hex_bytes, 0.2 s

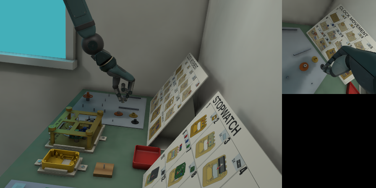R -35 332 872, 4 100 1, 98 -5 20, 0, tips 15 37 124, 16 55 125, 7 45 62. Base. Camera 1230, 3 33 94, 100 -10 0

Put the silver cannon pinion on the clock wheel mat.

8308169EC800800800FFF800800800800800800800800800800800800
